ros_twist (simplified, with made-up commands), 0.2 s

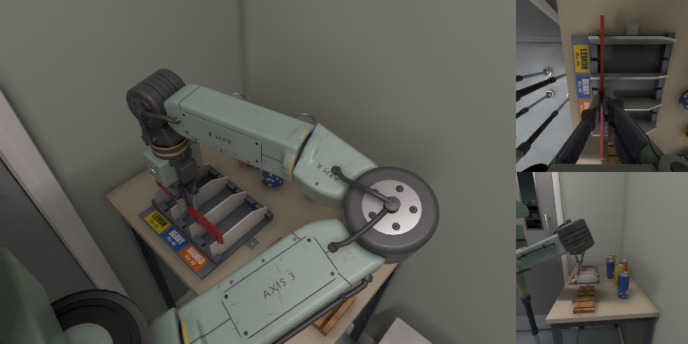R 466 257 91, 1 0 -100, 100 8 0, 3. Base. Camera 290 -186 645, 44 53 -72, 76 -65 -1

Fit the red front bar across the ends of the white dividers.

twist: {linear: {x: 0.001, y: 0.000, z: -0.026}, angular: {x: 0.00, y: 0.00, z: 0.00}}
gripper: {position: 0.000}
cmd_vel: {linear: {x: 0.000, y: 0.000}, angular: {z: 0.00}}
